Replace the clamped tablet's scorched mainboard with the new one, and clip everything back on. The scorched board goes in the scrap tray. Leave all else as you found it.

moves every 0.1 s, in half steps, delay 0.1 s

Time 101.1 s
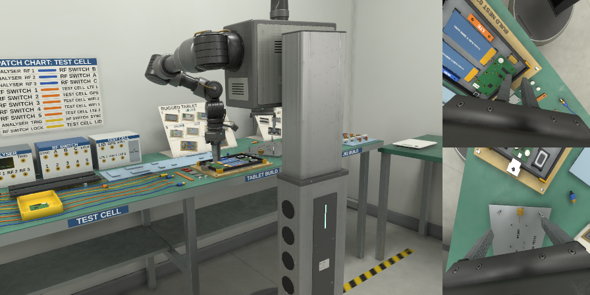C513 R550579687500600500403500526100e602480692 L490596610500600501470500405021e436498605

L433522445500428500500e436514433
L451542458500436500500
L471548475499454502500
L489540491499474502500
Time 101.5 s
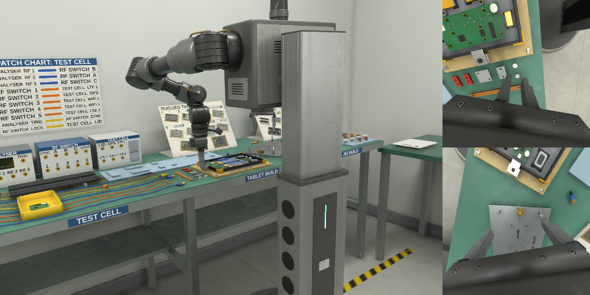C513 R550579687500600500403500526100e602480692 L475600598500600500522500402021e422502590

L498524499500488500500
hold
hold
hold
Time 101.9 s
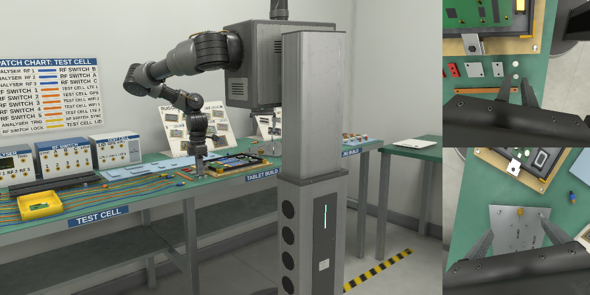C513 R550579687500600500403500526100e602480692 L474606597500600500534500406021e421507587

L500512500
L499522502
L500520500
L500512500
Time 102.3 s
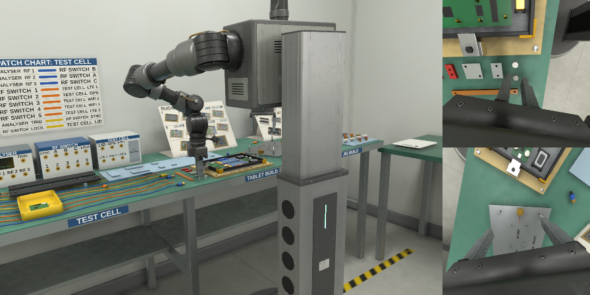C513 R550579687500600500403500526100e602480692 L474608597500600500534500406021e421509587

hold
hold
hold
L500500500500500500479
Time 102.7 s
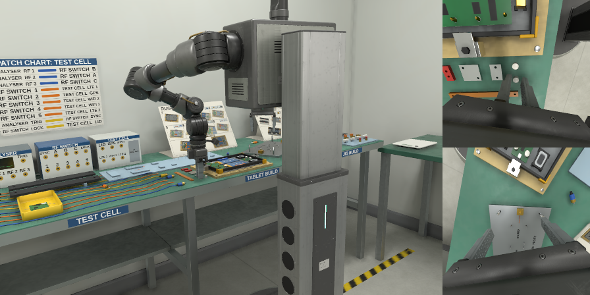C513 R550579687500600500403500526100e602480692 L474610597500600500534500406021e421510587

hold
hold
hold
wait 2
L500482500
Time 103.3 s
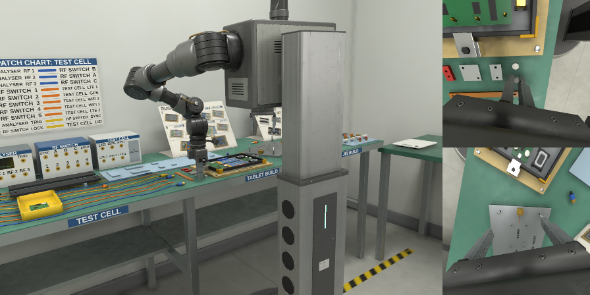C513 R550579687500600500403500526100e602480692 L474610597500600500534500406011e421510587

L503462502
L513444510
L528438524
L549452542
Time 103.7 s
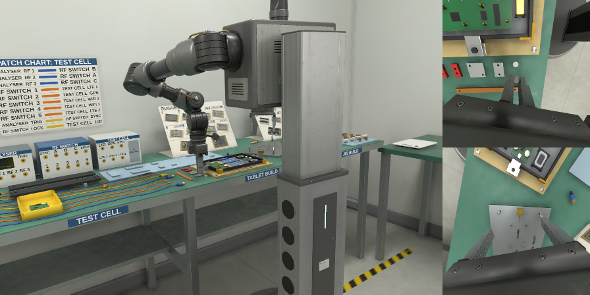C513 R550579687501600500403500526100e602480692 L475603598501600500534500406011e422505589

L568474558
L574498564e577498570
L565512558e571506557
L544524539
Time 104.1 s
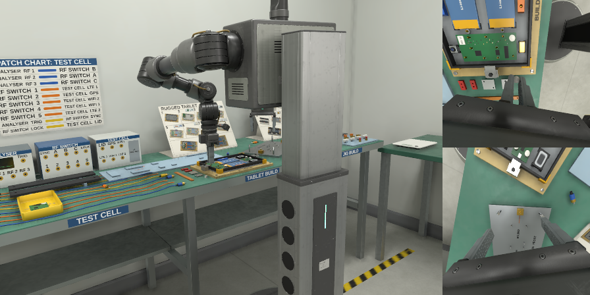C513 R550579687500600500403500526100e602480692 L488597608500600500534500406011e434500602

L519528514
L503520502
hold
hold
